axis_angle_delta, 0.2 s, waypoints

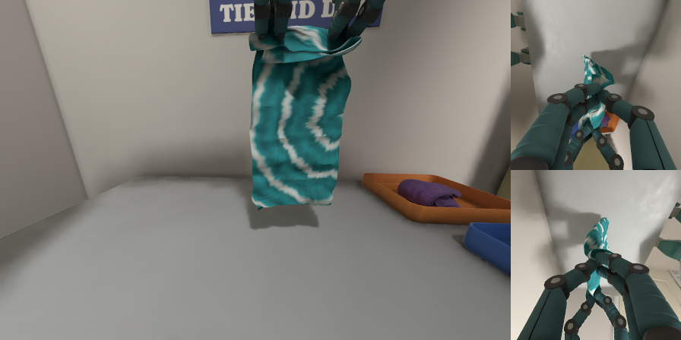R 450 -73 314, 18 22 -96, -97 -13 -21, 0, tips 0 -6 146, 12 7 146, -12 7 148. L 439 16 315, 22 -5 -97, 97 14 21, 0, tips 0 12 145, 12 -2 146, -12 -1 147. Base. Head 6 17. Camera 195 9 207, 95 10 -29, 10 -99 0

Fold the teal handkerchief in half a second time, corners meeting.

right position: 0.1 0.1 0.0; rotation: -0.93 0.37 -0.07 0.1; thumb: 0.0 1.8 -1.0; index: 0.0 -1.2 -0.5; middle: 0.0 -1.7 -0.8
left position: 0.1 0.1 0.0; rotation: -0.84 0.53 0.10 0.1; thumb: 0.0 -1.6 -0.8; index: 0.0 1.1 -0.5; middle: 0.0 1.4 -0.7
base: -0.2 3.1 0.0
